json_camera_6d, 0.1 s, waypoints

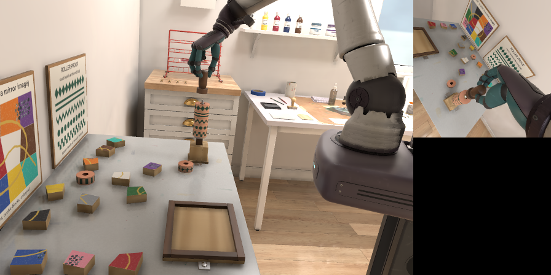R -8 -204 1062, -9 94 32, -86 9 -50, 20, tips 15 30 124, 24 64 125, 6 65 125, -10 43 56, -22 42 51. Base. Camera 453, 9 -94 -33
{"arm": {"position": [-0.008, -0.204, 1.062], "rotation": [0.503, 0.324, -0.801, -0.859, 0.087, -0.505], "gripper": 0.020, "thumb": [0.015, 0.030, 0.124], "index": [0.024, 0.064, 0.125], "middle": [0.006, 0.065, 0.125], "ring": [-0.010, 0.043, 0.056], "little": [-0.022, 0.042, 0.051]}, "base": [0.000, 0.000, 0.000]}

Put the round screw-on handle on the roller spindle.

{"arm": {"position": [-0.006, -0.204, 1.066], "rotation": [0.503, 0.324, -0.801, -0.859, 0.088, -0.503], "gripper": 0.005, "thumb": [0.017, 0.045, 0.119], "index": [0.022, 0.055, 0.123], "middle": [0.006, 0.058, 0.122], "ring": [-0.010, 0.043, 0.056], "little": [-0.021, 0.041, 0.051]}, "base": [0.000, -0.001, 0.000]}
